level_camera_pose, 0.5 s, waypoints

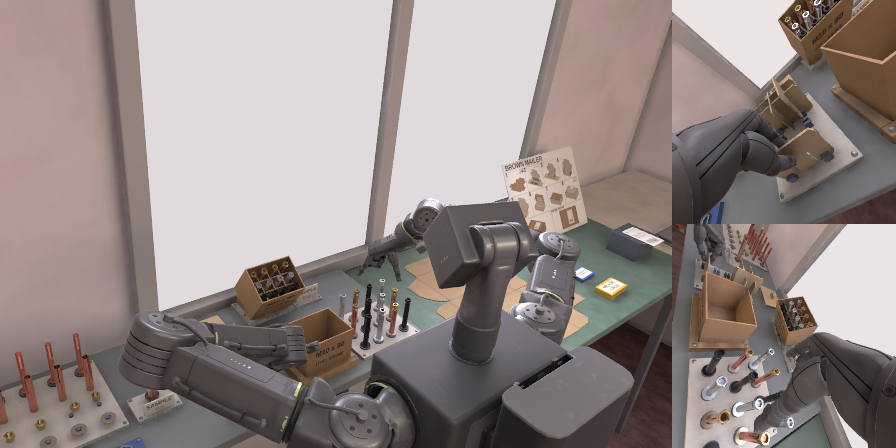R 167 781 1230, 0 100 0, -99 0 13, 60, tips 13 -11 103, 13 88 104, 5 37 62, -9 34 56, -18 33 50. L -101 886 950, -5 100 5, 68 8 -73, 0, tips 12 -32 105, 14 -46 106, 6 -37 62, -8 -34 55, -18 -33 50. Base. Camera 952, 4 46 88, 100 -8 0
R542695558500600500401500513060t500500500i500500500m500500500r500500500l500500500 L475722488495600505568508427000t500500500i500500500m500500500r500500500l500500500 B500500500

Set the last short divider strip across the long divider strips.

Ri500501500 L475718488t501493498i501507498m500500497r500500497l501500498
